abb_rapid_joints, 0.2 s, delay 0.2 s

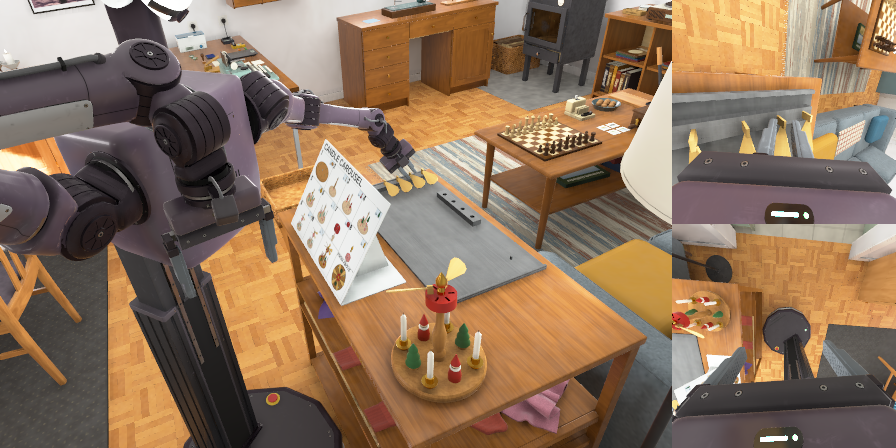R joints 163 47 -116 137 -76 54 -154, 293 -162 1242, 0 0 -100, -50 -87 0, 110. L joints 144 122 -145 38 -36 1 -27, 159 863 827, 31 44 -84, 56 63 53, 20. Torso joints 813. Base. Camera 690 -515 1651, -43 70 -57, 88 47 -9
T_ROB_R: MoveAbsJ [163.0,46.9,-116.0,137.4,-75.9,54.0,-154.2], vmax, fine, tool0;
T_ROB_R: g_MoveTo 110.0;
T_ROB_L: MoveAbsJ [143.5,121.8,-144.9,37.6,-35.8,0.7,-26.7], vmax, fine, tool0;
T_ROB_L: g_MoveTo 19.6;
Set_torso [813.1];
Set_base [0.0,0.0,0.0];

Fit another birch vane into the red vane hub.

T_ROB_R: MoveAbsJ [162.9,46.8,-116.0,137.4,-75.9,54.1,-154.2], vmax, fine, tool0;
T_ROB_L: MoveAbsJ [145.8,121.7,-145.7,35.7,-36.0,0.6,-28.3], vmax, fine, tool0;
Set_base [-0.1,0.0,0.0];
